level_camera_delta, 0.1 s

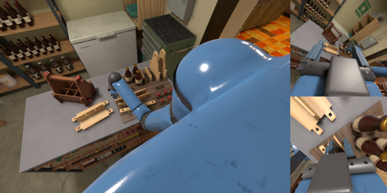R -222 742 489, -21 97 13, -1 -14 99, 34. L -442 435 -121, -27 13 95, 79 -53 30, 94. Base. Camera 878, 0 84 54, 100 0 0

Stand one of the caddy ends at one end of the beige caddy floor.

R544497527502516506500 L500500500 B500500500
